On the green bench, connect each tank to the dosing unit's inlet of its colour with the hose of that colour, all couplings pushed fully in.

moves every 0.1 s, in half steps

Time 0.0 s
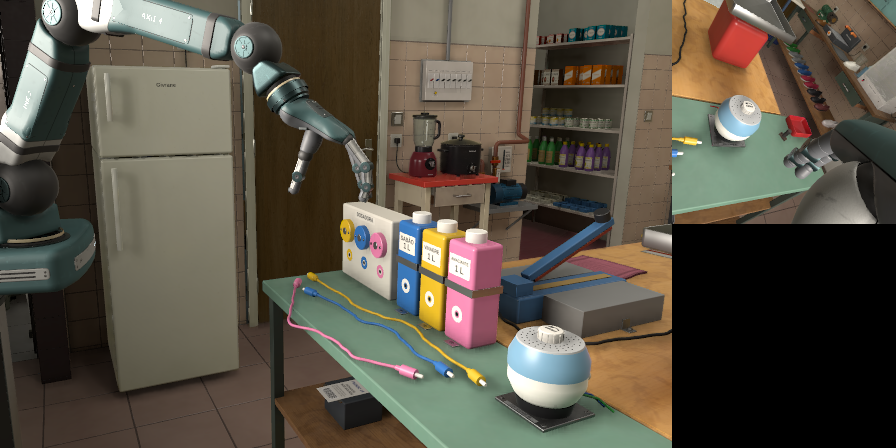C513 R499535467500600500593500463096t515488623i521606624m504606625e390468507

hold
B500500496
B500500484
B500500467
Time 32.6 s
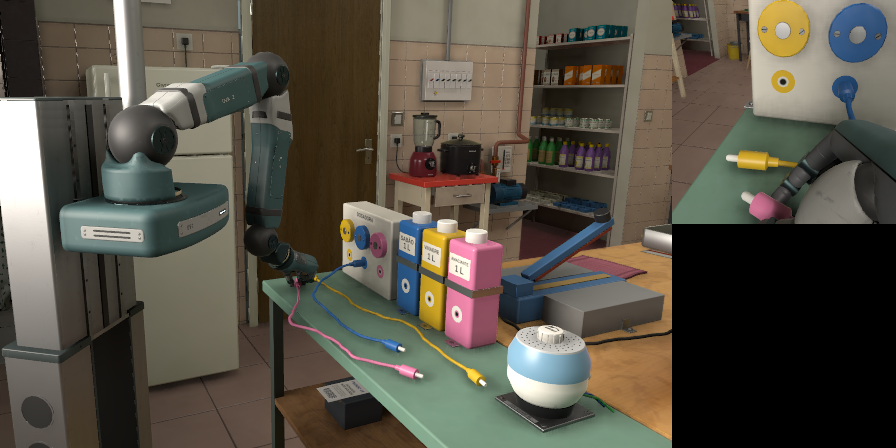C513 R477618603483579559596500528005t515533624i516562625m506544568e464491567

R504488498500502500500
R509474494500504503500
R518456486502510504500t503511496m500500497
R531444478503516507500
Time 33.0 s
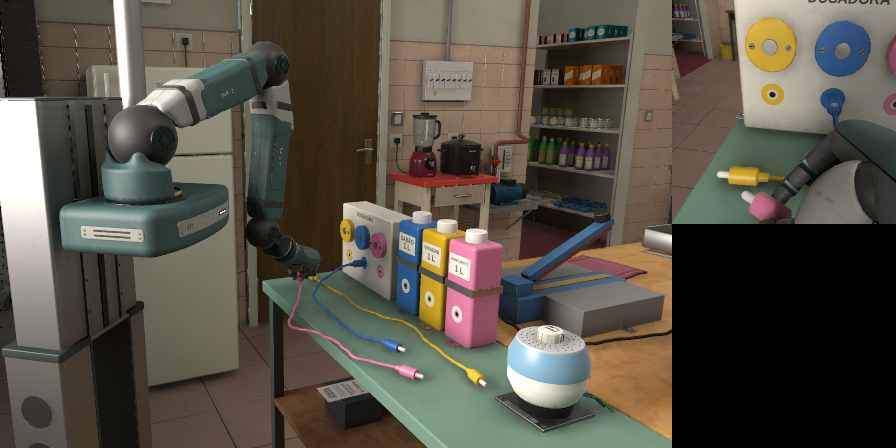C513 R479613602484578560597501524005t515533624i516562625m506544565e464485565

R553444464505526511500
R571450452508534516500m500501499
R582462443511542520500
R586474441512544521500t501513496i502488496m500501499
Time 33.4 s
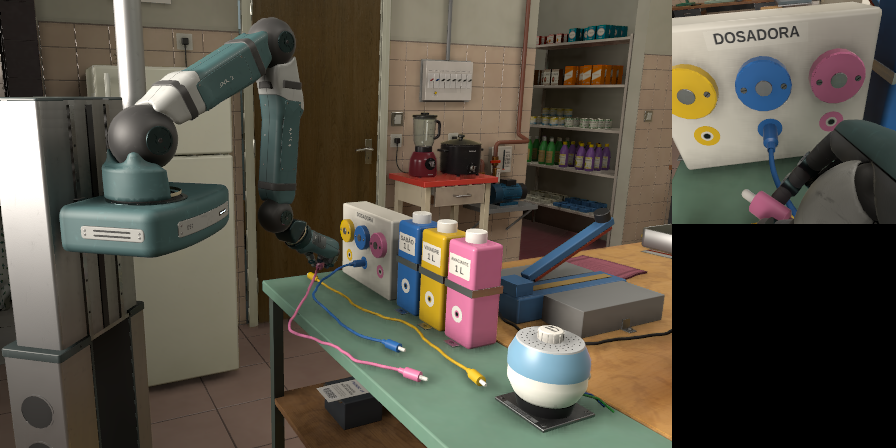C513 R492602594490573567599511502006t516533624i516562625m506544563e468475554

R586482441512544521500
R581484445514544522500t501516495i502485495
R570490454515544523500t503518494i503482493
R555496463517542524500t503521493i503480492
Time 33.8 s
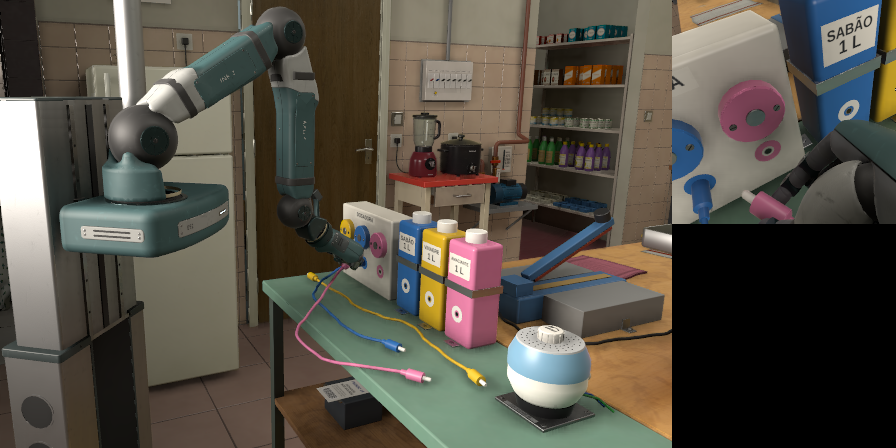C513 R508599584502565576592528474005t515533624i515562625m506545562e474471545

R538506478520540527500t504523492i504478491
R525512489522538528500t503520493i503480493
R515516496521538529500t503517494i503483494
R510516500521536529500t502510497i502489497
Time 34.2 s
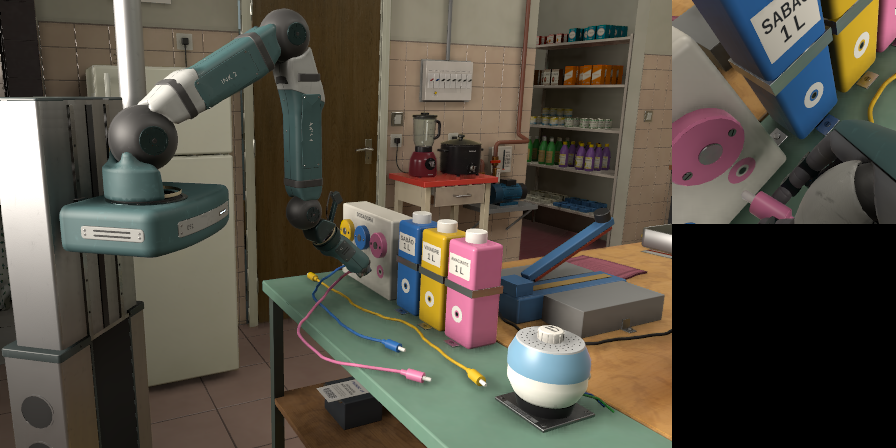C513 R514601581512555583574550456005t515534624i515562625m506545562e476472543

R509516501519534526500
R509516504517530522500
R509512504513524519500
R508510503510520514500
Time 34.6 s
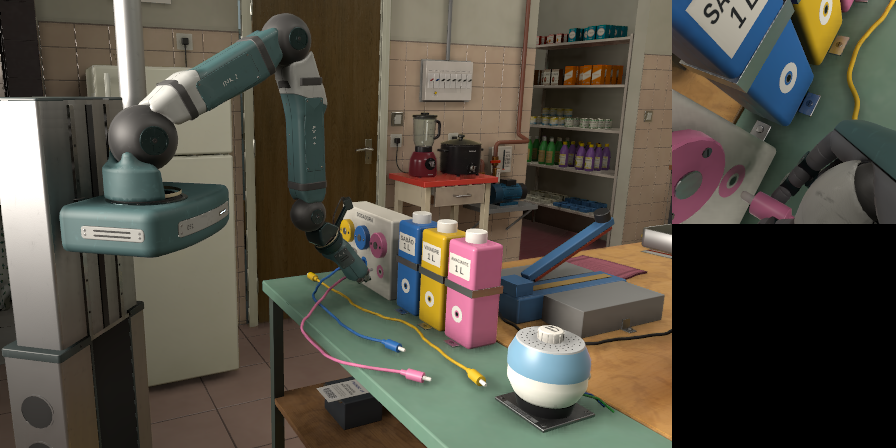C513 R517604582523547585552568449005t515534624i516563625m506545562e476474544

R509508501507516510500
R506506502505510506500
hold
hold
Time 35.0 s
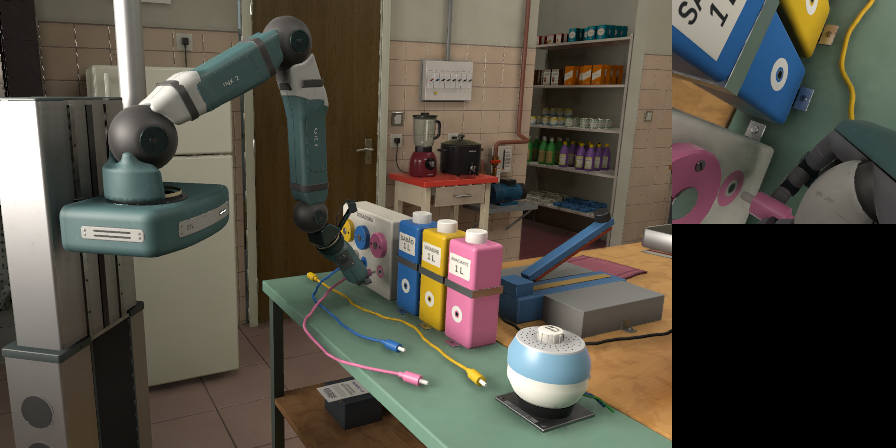C513 R518605583527545585547571448005t515534624i516563625m506545562e477475545

hold
R504498501496500502500
R508498503494498505500
R509498504494498505500
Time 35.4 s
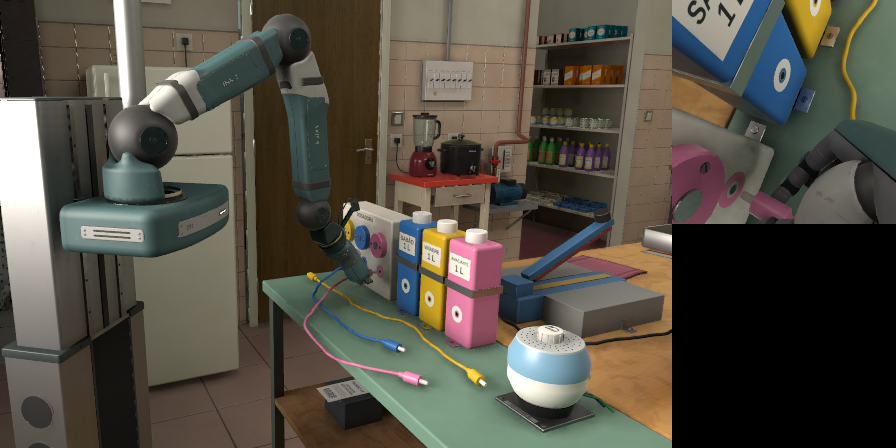C513 R519605583525548584546571446005t515534624i516563625m506545562e476474545

R509498504494498505500
R510498503495498504500
R510500503
R509500504
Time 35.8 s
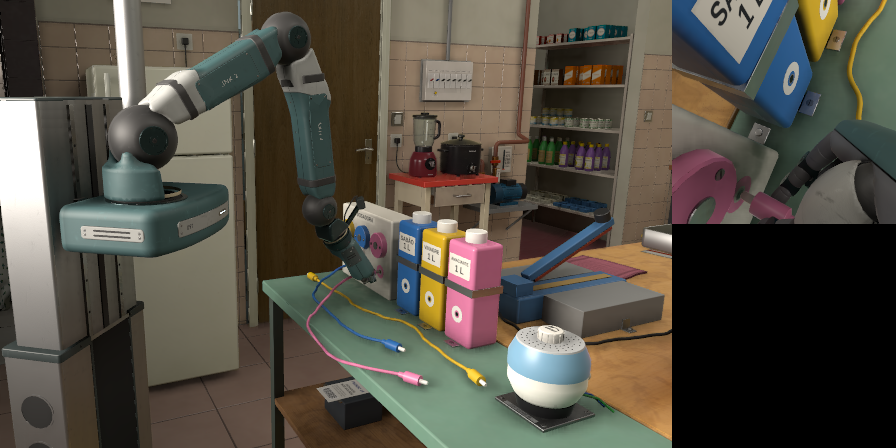C513 R521605584523550583545570445005t515534624i516563625m506545562e476474544

R508500503
R508500503t503510497i501488496
R509500504
R509500504
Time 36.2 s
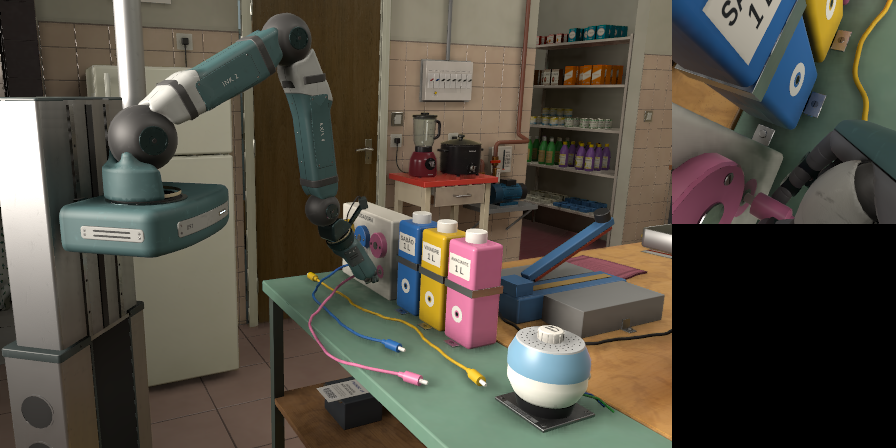C513 R522605585523551583545570445005t515533624i515562625m506545562e476474544

R508498503t504512497i502487496
Rt504515496i502485495
R505498503t505518494i503482493
Rt505520493i504480492
